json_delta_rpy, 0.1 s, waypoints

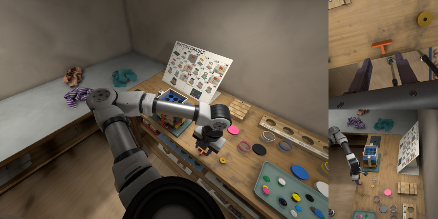R 525 -112 65, 0 0 -100, -55 -83 0, 42. Base. Head 10 47. Camera 248 13 593, 67 11 -73, 17 -99 0

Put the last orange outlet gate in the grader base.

{"arm": {"position": {"x": 0.1, "y": -0.5, "z": -9.0}, "grip": 0.24}, "head": {"pan": 0.2, "tilt": -0.1}}
